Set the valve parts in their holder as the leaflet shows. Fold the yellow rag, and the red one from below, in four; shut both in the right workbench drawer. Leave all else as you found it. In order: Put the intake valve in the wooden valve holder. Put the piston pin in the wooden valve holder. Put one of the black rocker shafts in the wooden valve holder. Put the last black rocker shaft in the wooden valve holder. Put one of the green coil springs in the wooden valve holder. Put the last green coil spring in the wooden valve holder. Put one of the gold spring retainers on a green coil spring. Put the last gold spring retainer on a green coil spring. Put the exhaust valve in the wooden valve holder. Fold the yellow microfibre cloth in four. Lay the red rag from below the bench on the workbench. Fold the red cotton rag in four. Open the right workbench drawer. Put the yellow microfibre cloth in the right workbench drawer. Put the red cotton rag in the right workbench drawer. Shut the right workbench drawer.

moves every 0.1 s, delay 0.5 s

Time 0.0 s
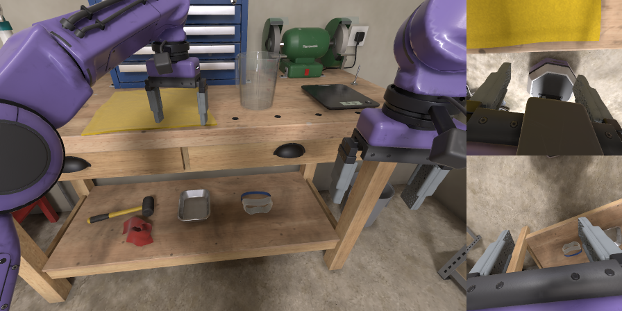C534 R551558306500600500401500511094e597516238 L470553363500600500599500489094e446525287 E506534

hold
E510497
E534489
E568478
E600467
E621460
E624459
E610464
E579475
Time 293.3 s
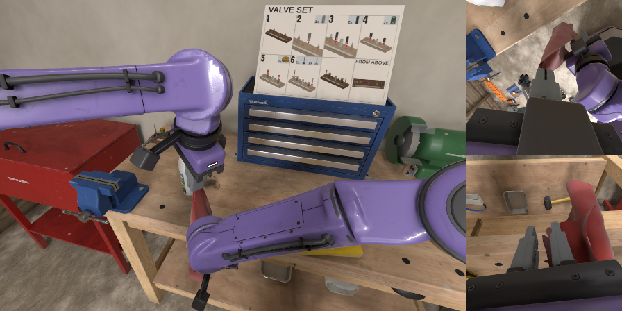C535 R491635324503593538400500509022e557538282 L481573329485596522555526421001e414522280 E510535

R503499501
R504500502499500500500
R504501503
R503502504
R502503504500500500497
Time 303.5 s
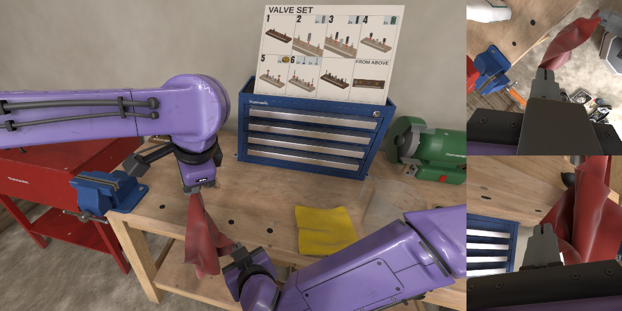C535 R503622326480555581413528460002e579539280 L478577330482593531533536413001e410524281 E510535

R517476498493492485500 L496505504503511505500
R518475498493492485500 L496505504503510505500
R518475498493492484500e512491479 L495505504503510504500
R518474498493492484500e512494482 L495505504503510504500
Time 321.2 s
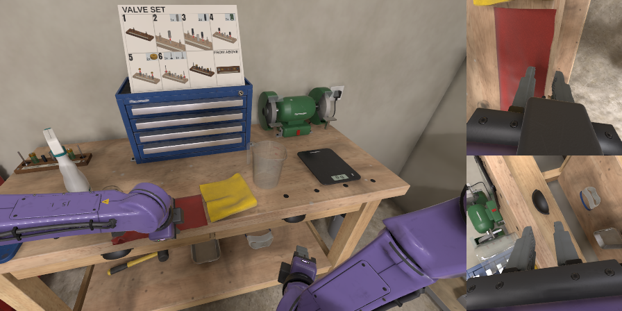C535 R545639332528548583481588456030e569539282 L458625345500588547521546414027e384558284 E510535

R510517522509495497500 L492497504495479495500e505496504
R510517522509495497503 L492497504495479495505
R510517522510495498500 L492497505495479495500
R510517522510495498500 L492498506495480495500
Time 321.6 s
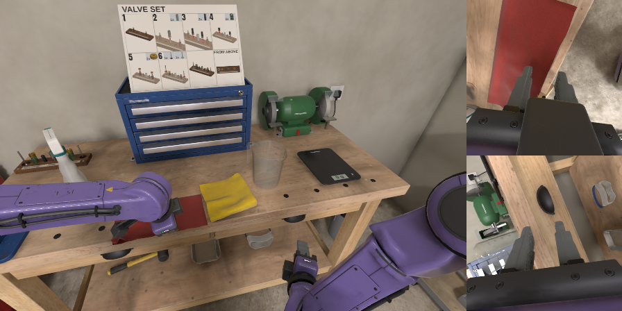C535 R549645340524538590486592465033e568548287 L455623346495591541544539419035e386555286 E510535

R510517522510495498500 L492500507495480495500
R510517522509495498505 L492501507495480495500
R510517521509495498500 L492502508495479495500
R510517521509494497503 L492502509495479495503
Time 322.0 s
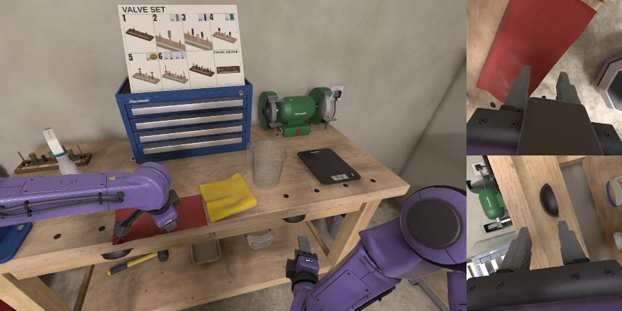C535 R552651348519527594490596474041e567557290 L453623348491593534564532430040e388554287 E510535

R510517521509494497500 L492503510495479495500e505500506
R510517522509495497500 L492503510495480495500
R510515522509495498500e495534501 L492503510495480495500
R508513523509495498503e490532500 L492503509495480495503
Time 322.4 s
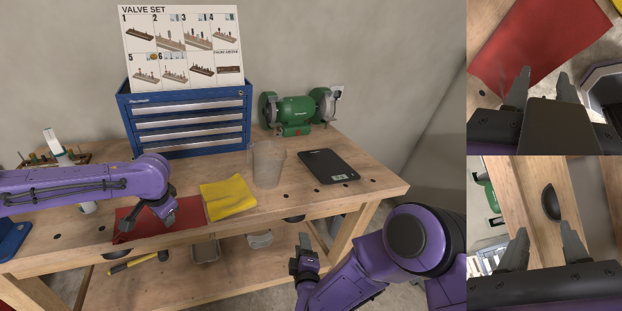C535 R555656355515516598493599485046e567568293 L450623350489596527580524445040e390552288 E510535

R507510524508495498500e488528499 L492503509495479495500
R505508525507496499500 L493503509496479495500
R504506527505498499500 L493503509496479495500
R503505528504498499500 L493503510495480495500
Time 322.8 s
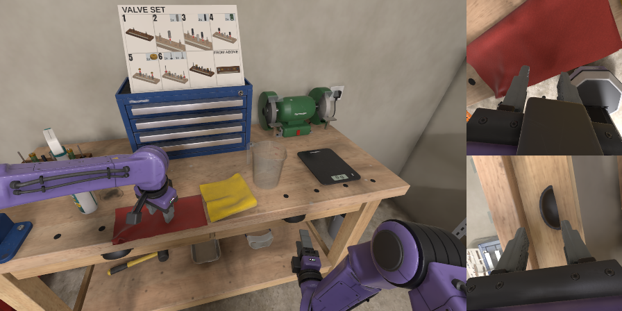C535 R558661361509507599497600494049e567576293 L448623353490598520591517462043e391552289 E510535

R502502529503499499500 L493503510495480494500
R501500530503499499500 L493503510495480495503
R500498528502499500500 L494502509496481495500
R500498524502499500500 L494502508497484496500
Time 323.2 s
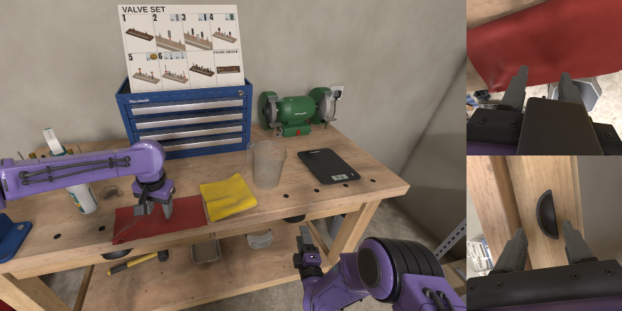C535 R560665370504496600499600504052e564586293 L445624356492599512598510484046e393551291 E510535

R500499518 L496501506497488497500
R500499513 L497501504498491498500
R500499508500500500500
hold
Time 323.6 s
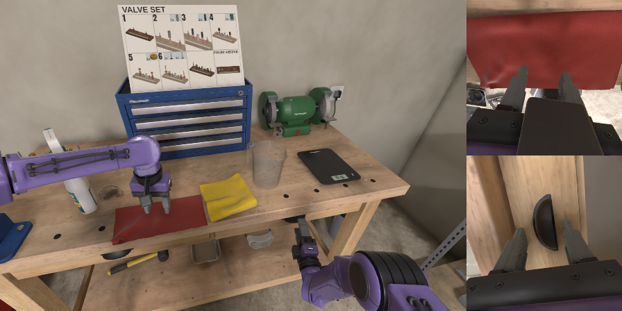C535 R561666380501491600500600509052e562595292 L443626360496600504599503510049e395551293 E510535

R501500501
hold
hold
hold
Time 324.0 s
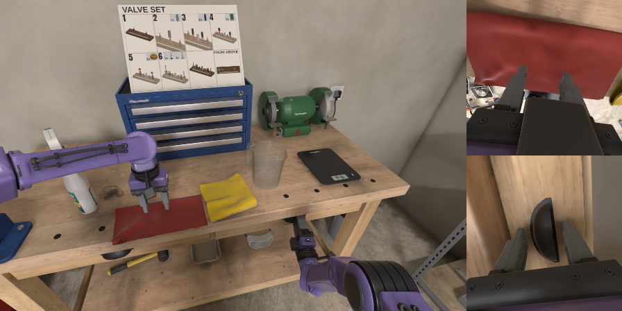C535 R561666386500490599500599510052e561598291 L441626362499600500597501523049e396551294 E510535

R500500500500500500460
R500500500501500500460
R500500500501500500460
R500504500500500499490 L500501501
R500504500499500499490
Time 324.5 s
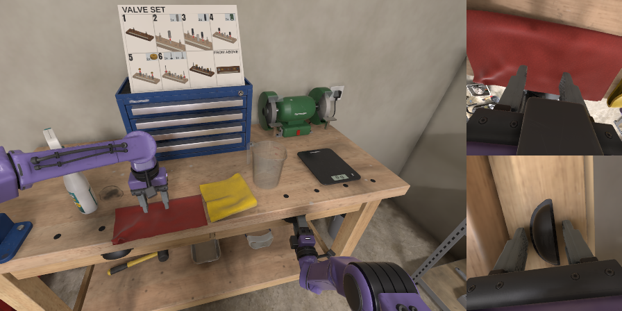C535 R561666387500490599500599510052e561599291 L441626362500600500597500525049e396551294 E510535

R500504500499500499490
hold
hold
hold
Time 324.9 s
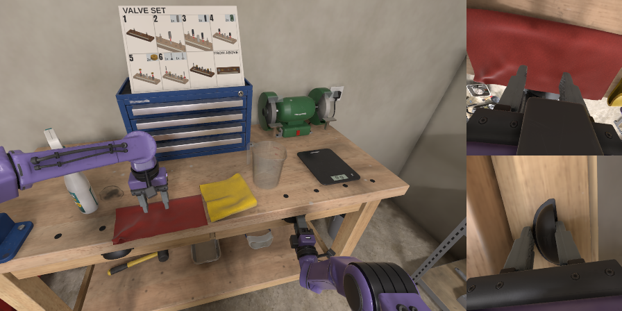C535 R561665388500489599499599511033e561599291 L441626362500600500597500525049e396551295 E510535

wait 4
R500505500
R501507498499501498500
R501508496499501497500
R502508494497501497500
R502507490496501496500
R503507486495500496500
R504506481495500497500
R505506477
R506505472497501498500
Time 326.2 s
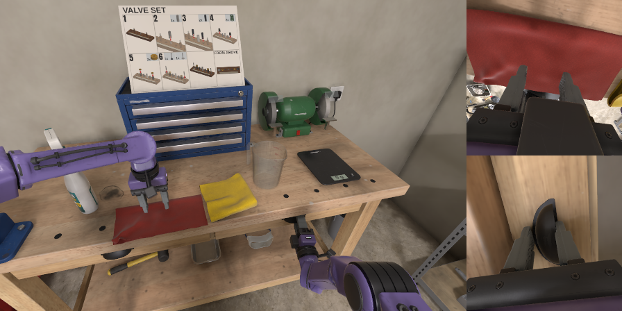C535 R561665387500489599499599511033e562598291 L441626362500600500597500525049e396551294 E510535

R506504470
R507503470497501498500
R507503471497500499500
R507502471
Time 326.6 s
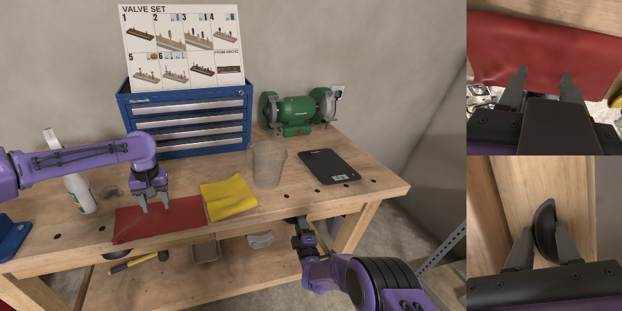C535 R562665384499492600499600508033e562594291 L441627362500600500597500525049e396551293 E510535

R507501470
R507500469
R507500469
R507499469498500500500
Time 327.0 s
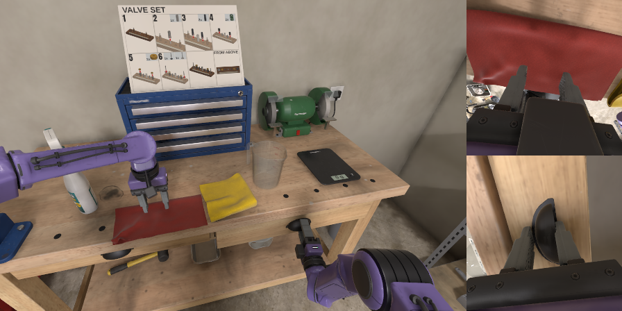C535 R563665375499493600498600507033e565589293 L441626362500600500597500525049e396551294 E510535

R507498469499500500500
R507497469
R507497470
R506496470
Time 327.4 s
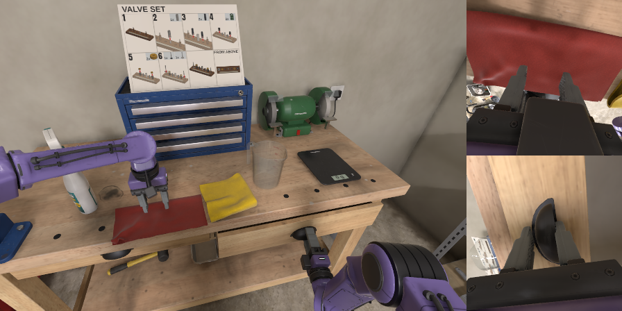C535 R566665366499493600498600507033e568586293 L441626362500600500597500525049e396551294 E510535

R506495471
R506495473
R505494475
R504494478
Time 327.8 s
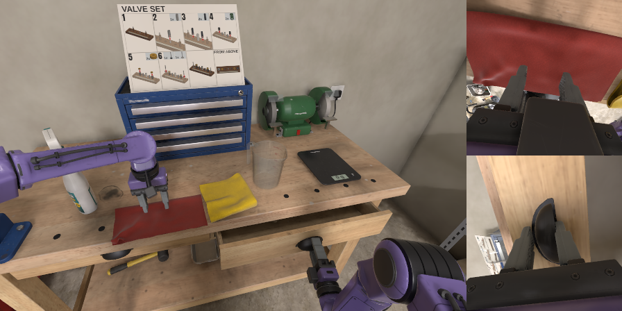C535 R568665357499493600498600507033e572585292 L441626362500600500597500525049e396551293 E510535

R504494480
R503494483502500500500
R502494486503500501500
R501494490504500501500
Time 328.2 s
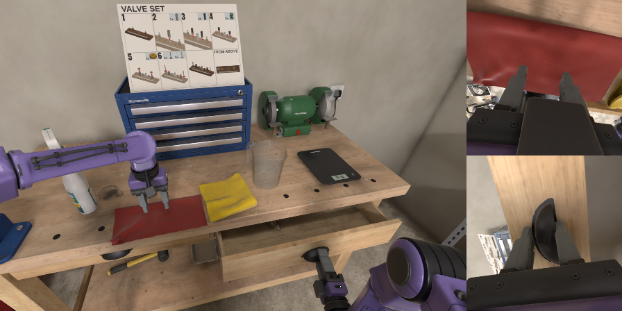C535 R570665347499494600498600506033e576584291 L441626362500600500597500525049e396551293 E510535

hold
R500494497
hold
hold
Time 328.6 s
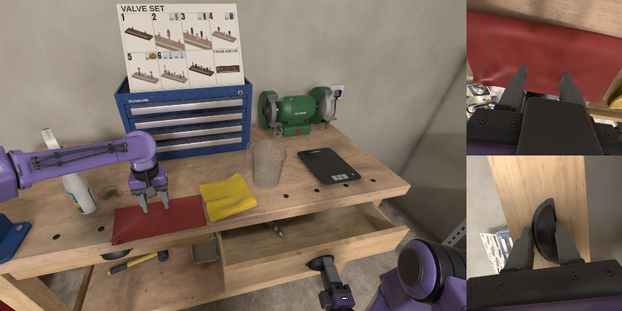C535 R571665340499494600498600506033e581585290 L441626361500600500597500525049e396551293 E510535

R500495497
R500496495
R501498493e502503499
R501498492e499503500
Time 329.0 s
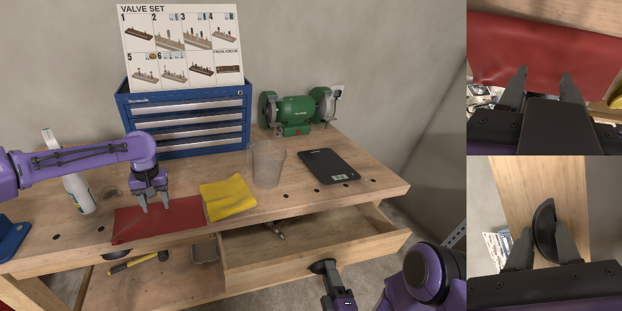C535 R572665338499493600498600507033e582586289 L441626361500600500597500525049e396551293 E510535

R501499491e499503500
R501499491e499503500
R501500491e502503499
R501500491e505504498 Le498504500
R501501490
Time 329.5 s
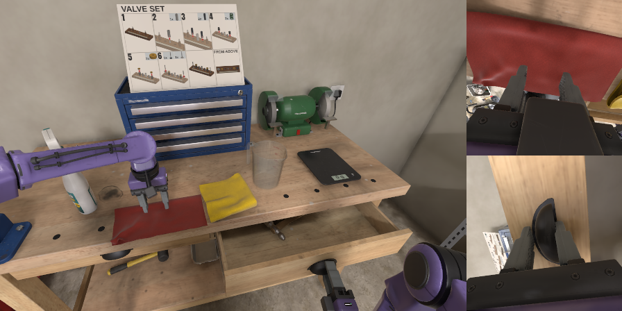C535 R572665338499492600498600508033e583586289 L441626362500600500597500525049e396551293 E510535

R501501490
R501501490
R501501490
R501501490
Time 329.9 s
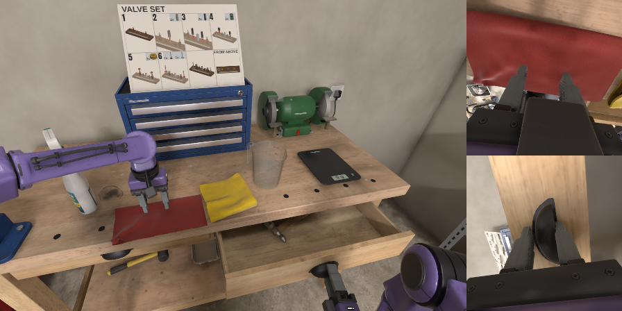C535 R573665336499491600498600509033e582587290 L441626362500600500597500525049e396551293 E510535

R501501490
R501501489
R501501489
R501501489
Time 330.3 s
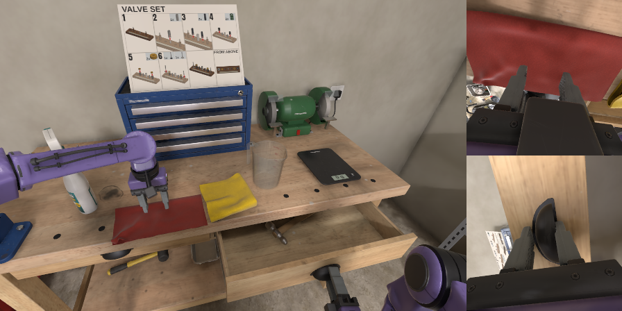C535 R573665333500491600498600509033e584587289 L441626362500600500597500525049e396552294 E510535

R501501490
R501501490
R501501490
R501501489
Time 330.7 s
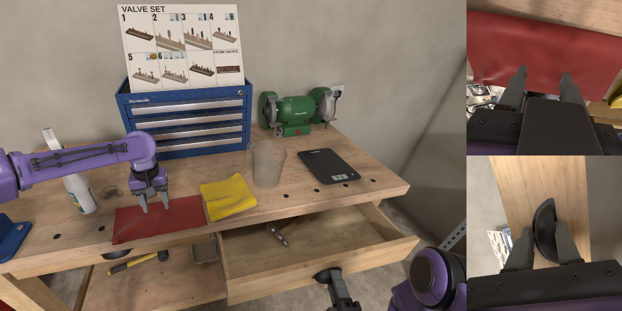C535 R574665331500490600498600510033e586588288 L441626362500600500597500525049e395552294 E510535

R501501489
R501502489
R501502490
R501502490
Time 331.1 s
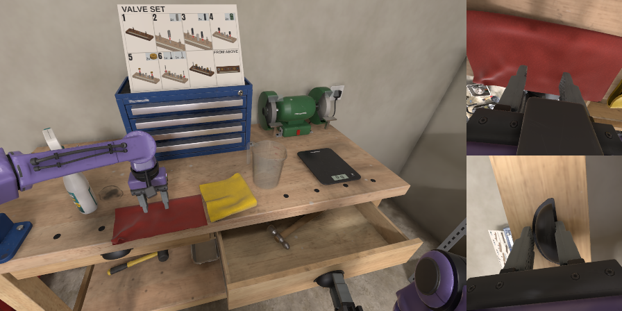C535 R574665329500490600498599510033e588588288 L441626362500600500597500525049e396552294 E510535

R501502490
R501502489
R501502489
R501502489
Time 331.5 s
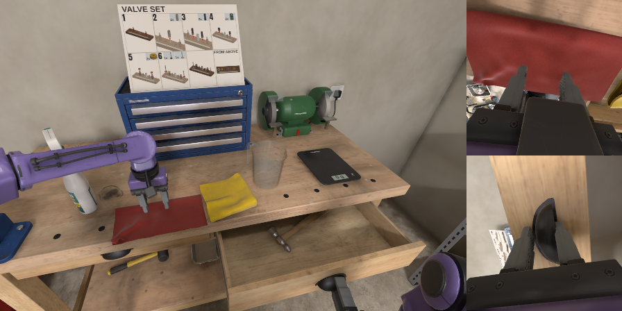C535 R575665326500490599497599510033e590589287 L441626362500600500597500525049e395552294 E510535

R501502489
R501502489
R501502489
R501502489
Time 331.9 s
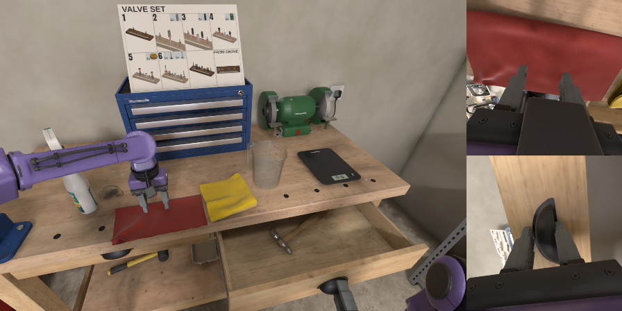C535 R576665324500490599497599510033e591590286 L441626362500600500597500525049e396552294 E510535

R501502489
R501502490
R501502490
R501502489
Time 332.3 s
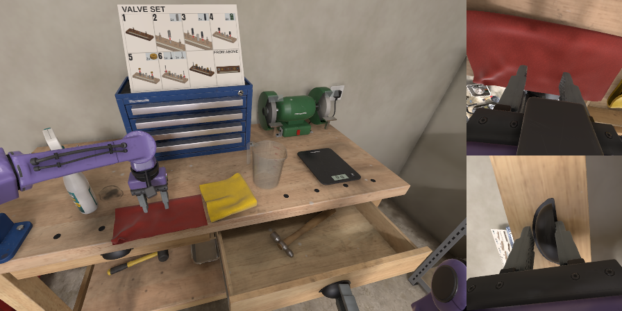C535 R576665321500490599497599510033e594590285 L441626362500600500597500525049e396552294 E510535

R501502489
R501502489
R501502489
R501503489
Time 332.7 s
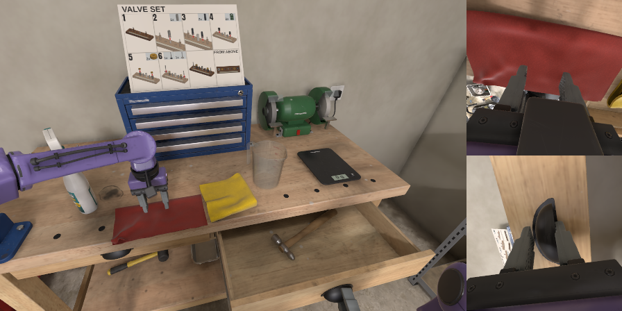C535 R577665319500489599497599511033e596591283 L441626362500600500597500525049e396552294 E510535

R501503489
R501503489
R501503489
R501503489
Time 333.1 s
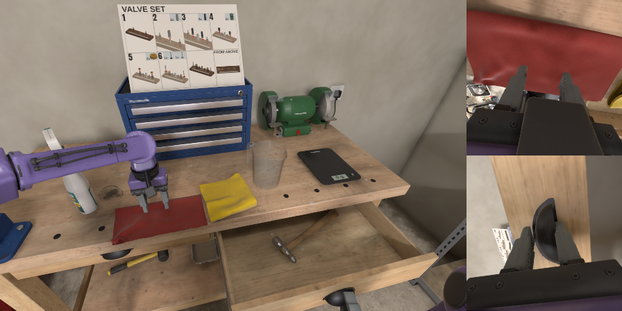C535 R577665317500489599497599511033e597592282 L441626362500600500597500525049e395552294 E510535

R501503489
R501503489
R501503489
R501503489
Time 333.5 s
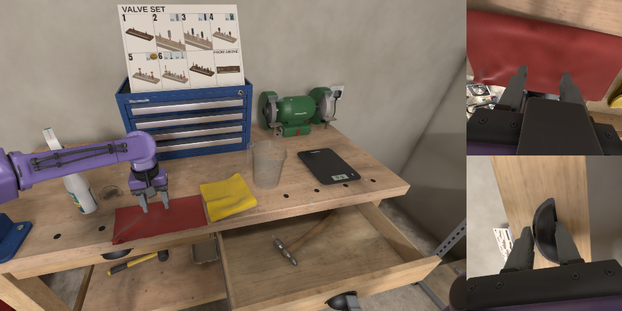C535 R578665314500489599497599511033e600592281 L441626362500600500597500525049e396552294 E510535

R501503489
R501503490
hold
hold
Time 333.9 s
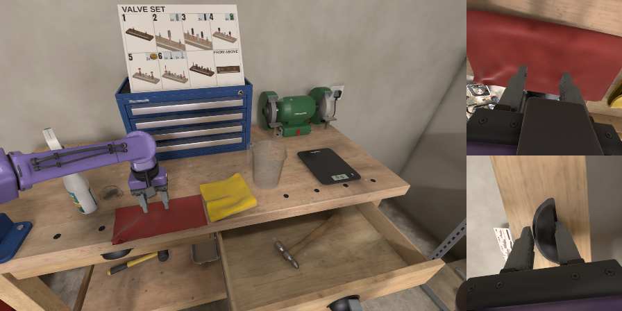C535 R578665312500489599497599511033e601593280 L441626362500600500597500525049e396552294 E510535

hold
hold
R500500500500500500500
hold
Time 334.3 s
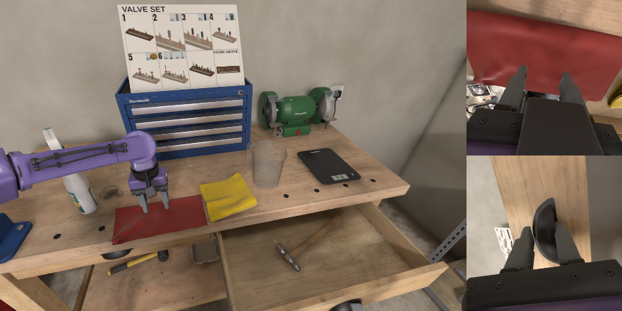C535 R579665310500489599497599511033e603594279 L441626362500600500597500525049e396552294 E510535

hold
hold
R500500500500500500519
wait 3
R501500499500500500470
R503501494498500499500
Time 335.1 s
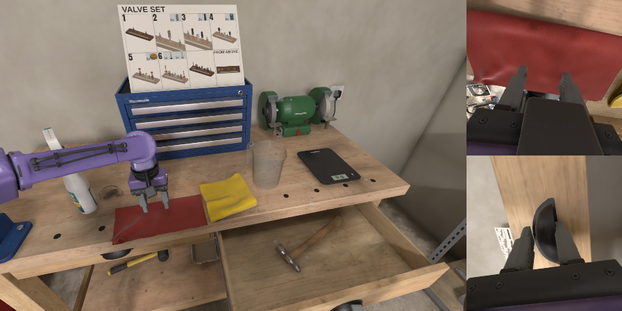C535 R579665310500489599497599511036e603594278 L441626362500600500597500525049e396552294 E510535

R506501488496500498505
R512497482493500498500
R516489481492501498500
R520476485493501498500
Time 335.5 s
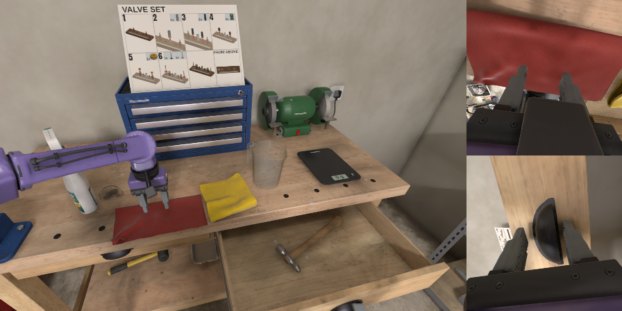C535 R579665310500489599497599511052e603594278 L441626362500600500597500525049e396552294 E510535

R520466491494502499500
R518457497496502499500
R514453502498502500500
R510452507499503500500
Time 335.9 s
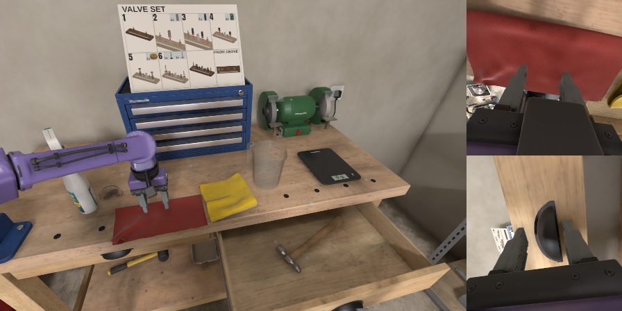C535 R581664306500494600499600506052e604593278 L441626362500600500597500525049e396552294 E510535

R506453513500503500500e482446503
R499459520500503500500e474453505
R491467527501503500500e469459508
R483477534e464469510
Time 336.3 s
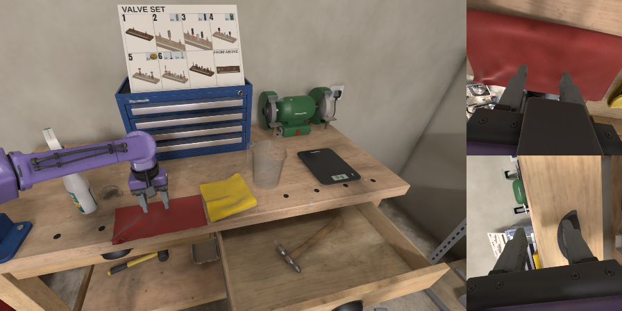C535 R588651303501502600501600498052e605575279 L441626362500600500597500525049e396552294 E510535

R477484539
R474488542
R472490543500501500500
R469493540498500500500
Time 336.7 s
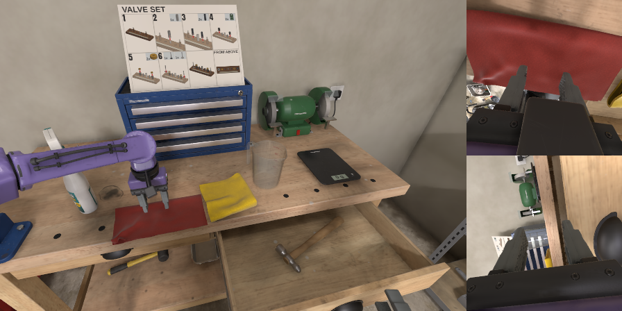C535 R589639307504502600500600498052e600561280 L441626362500600500597500525049e396552294 E510535

R466495537496500500503
R461498533494499500500
R458499530492498500500
R456501528491497500500
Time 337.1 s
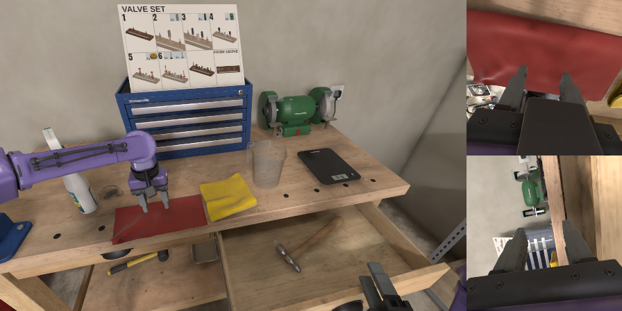C535 R581633322506501600500600499052e584550284 L441626362500600500597500525049e396552294 E510535

R455501527491497501503
R455502527491497501500
R455501527491497501500e480487492
R455501527491496500500e486489493
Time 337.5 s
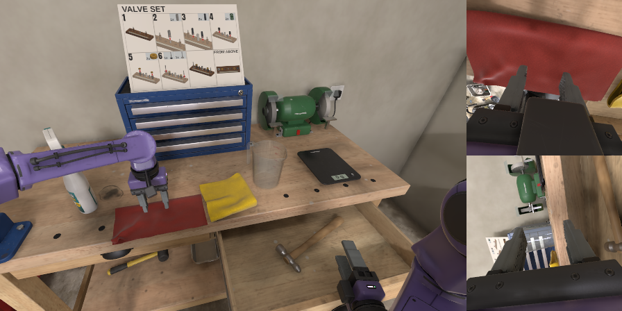C535 R571632332505505600500600495055e573546285 L441626362500600500597500525049e396552294 E510535

R456501526490496500504e495490494
R456500523488495500500e502489493
R457499520485494499504e502486490
R458497518483493499500e501483487
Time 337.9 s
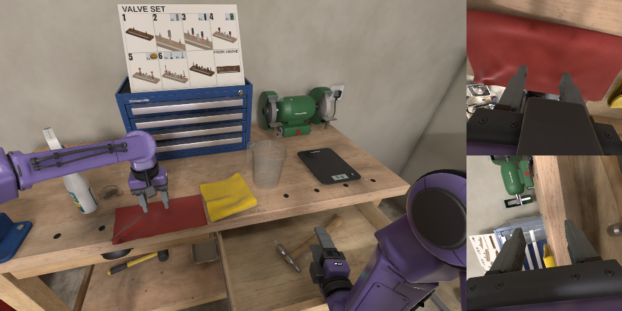C535 R554632343502516599500599484058e558540283 L441626362500600500597500525049e396552294 E510535

R459497515481493499500e501483487
R458496514480493499500e501485488
R459497512479492498505e501488491
R460497512479491498500e500492493
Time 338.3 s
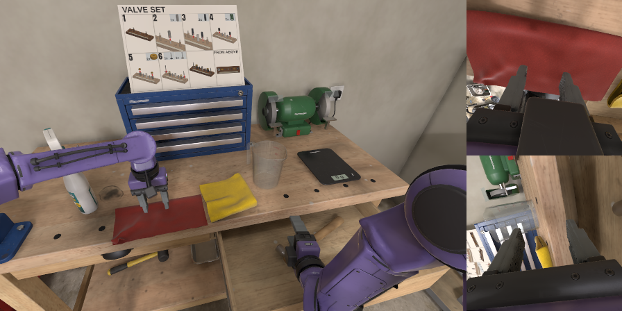C535 R542633350498527596501596473066e556538281 L441626362500600500597500525049e396552294 E510535

R462496510480490497500e496494494
R463496509481489497500e487495494
R465496507484487497500e478496493
R475496505489490498500e488499497
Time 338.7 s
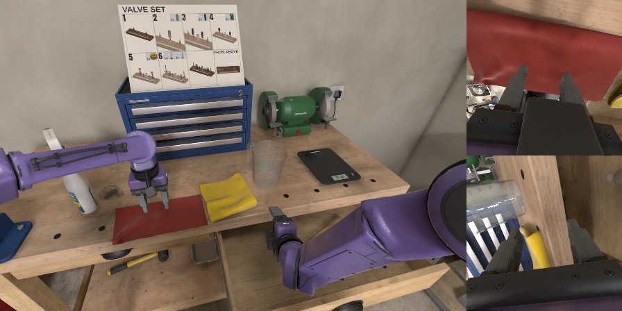C535 R528632355492546588505589454071e557532277 L441626362500600500597500525049e396552294 E510535

R486498502e508503504
Re529508511
Re541513515
Re547519516
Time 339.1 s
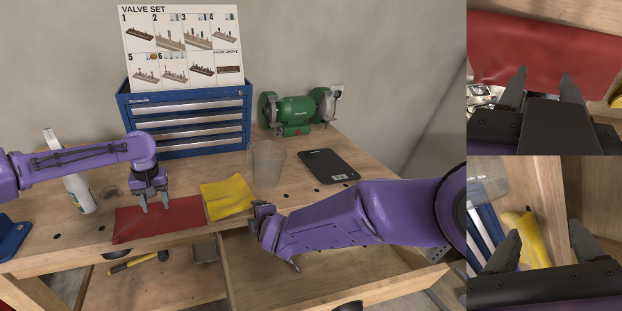C535 R516631359486565575514576436071e555530275 L441626362500600500597500525049e396552294 E510535

R496500501497497499503e531515511
R487499504492493497500e504508505
R478497506488490496505e490505504
R472495506488489497500e495511508
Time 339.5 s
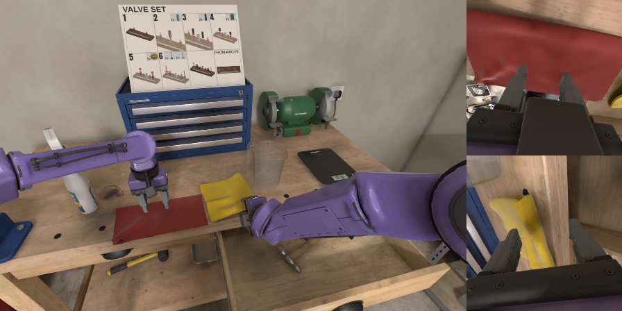C535 R511631360481570569520571432071e558532277 L441626362500600500597500525049e396552294 E510535

R475495505489490498500e506518512
R483498503491492498500e511520512
R490499502494494499500e509515509
Re505509505
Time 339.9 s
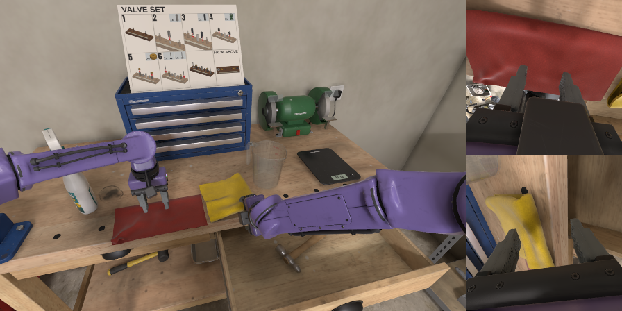C535 R508630361480576562525566429076e563535280 L441626362500600500597500525049e395552294 E510535

hold
hold
hold
hold
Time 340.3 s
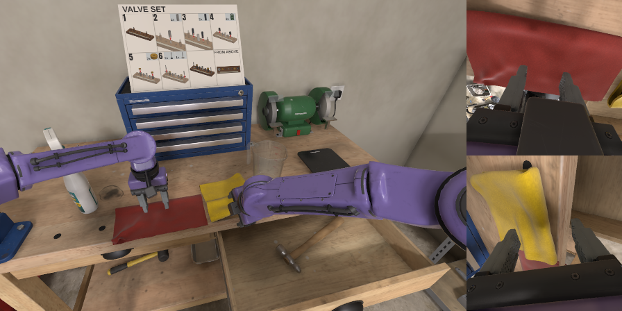C535 R501629362476582552534557425076e565541283 L441626362500600500597500525049e395552294 E510535

R501503500
R500506501
R499511501
R499514503
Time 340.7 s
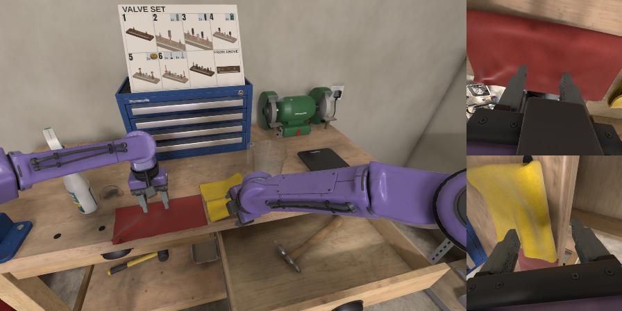C535 R500629362476583551535556425076e566542284 L441626362500600500597500525049e396552294 E510535

R499516503501501500500
R499516503
R499515502
R499513502501500500500
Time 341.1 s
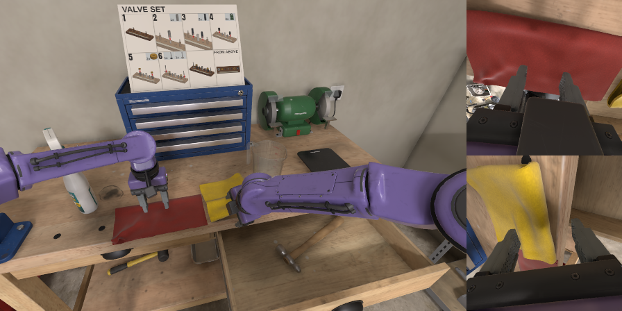C535 R500630362475583551535556425076e566542284 L441626362500600500597500525049e396552294 E510535

R500511502
R501508502
hold
R500502500
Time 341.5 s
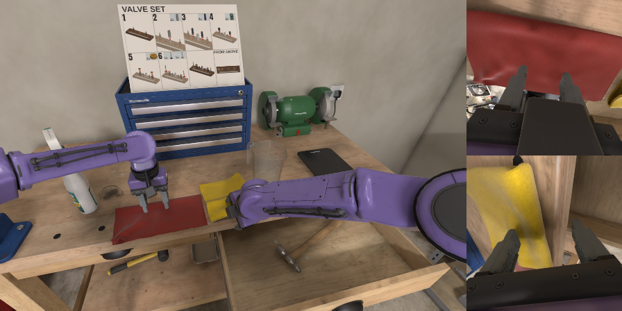C535 R500636363476582551534557425076e563544285 L441626362500600500597500525049e396552294 E510535

hold
hold
hold
R500501499502500500497
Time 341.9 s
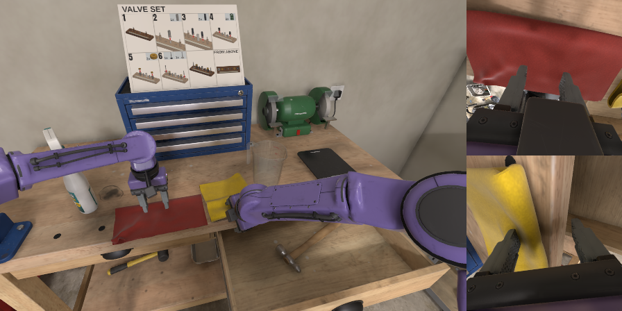C535 R500639364476582552535557426076e561546286 L441626362500600500597500525049e396552294 E510535

R499501499503500501494e493494497
R499501498506500502500e488490495
R500501496507500504494e488489494
R501502494509500504500e500495497
R501502493510500505494e522507504
R500502493512500506500e541521510
